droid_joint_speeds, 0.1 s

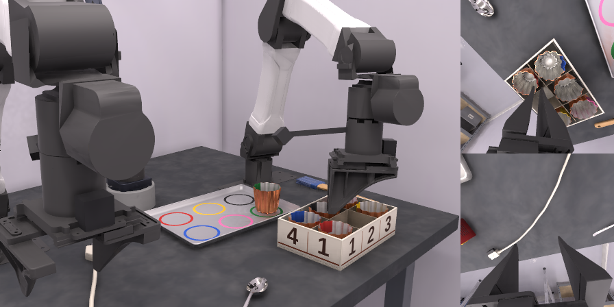R joints 2 26 72 83 91 0, 398 -294 121, -3 -1 -100, -3 100 -1, 75. L joints 15 18 94 62 86 61, 388 158 79, 8 -10 -99, -71 69 -12, 11. Camera 878 -463 386, -74 61 -27, 64 77 0

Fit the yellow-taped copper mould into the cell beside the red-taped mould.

[0.00, 0.00, 0.00, 0.00, 0.00, 0.00, 0.00, 0.00, 0.01, -0.15, 0.13, 0.05, -0.49, 0.85]
